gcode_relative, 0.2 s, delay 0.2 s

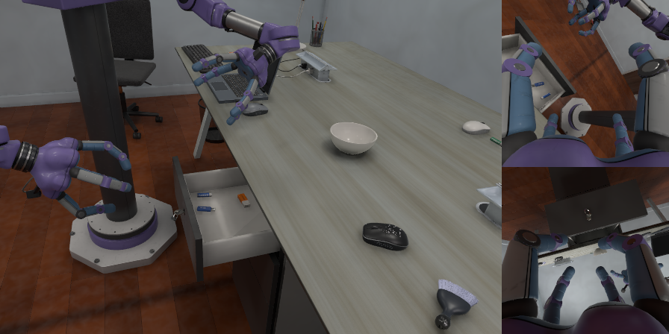R 556 -488 238, 53 64 -56, -4 67 74, 84, tips 0 -57 179, 46 0 179, 0 46 179, -46 0 179. L 617 -129 351, -46 -72 -52, -23 -46 86, 195, tips 0 110 179, 110 0 179, 0 -110 179, -110 0 179. Camera 1118 -981 756, -34 76 -55, 90 43 5

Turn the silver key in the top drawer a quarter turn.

T1 G91 G1 X6.2 Y18.8 Z-34.1 A3.8 B-6.2 C-1.1 S56.5
T1 M100 (thumb) 0.0 7.7 0.0
T1 M100 (index) -3.7 0.0 0.0
T1 M100 (middle) 0.0 -3.7 0.0
T1 M100 (ring) 3.7 0.0 0.0
T2 G91 G1 X-24.4 Y-11.3 Z-16.9 A-6.4 B3.1 C0.6 S195.4
